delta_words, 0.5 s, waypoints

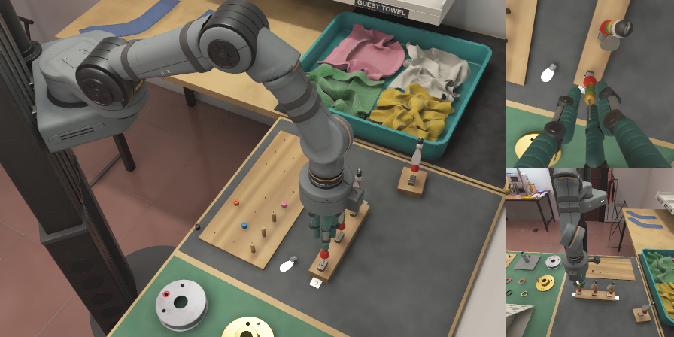R 67 978 653, 0 100 0, 87 0 48, 22. Base. Camera 1908, -7 75 66, 100 9 0

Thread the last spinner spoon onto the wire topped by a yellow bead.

R left 15 up 22 away 4 ccw 7 B500500500
